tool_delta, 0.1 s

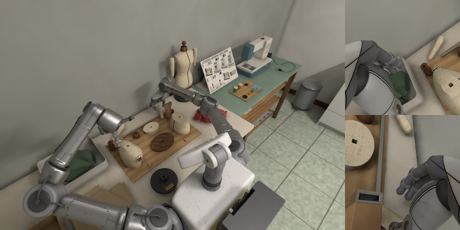R -131 970 1125, 11 99 13, -97 14 -21, 47, tips 14 19 134, 26 83 135, 6 83 135, -11 43 72. L -311 725 618, 0 100 0, 66 0 -75, 104, tips 9 10 133, 25 -112 135, 6 -113 135, -11 -113 131. Base. Camera 1063, -2 69 73, 100 3 0

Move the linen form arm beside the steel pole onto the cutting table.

R500500504500500500501t500499500i500501500m500500500r500499500 L500500500 B500500500
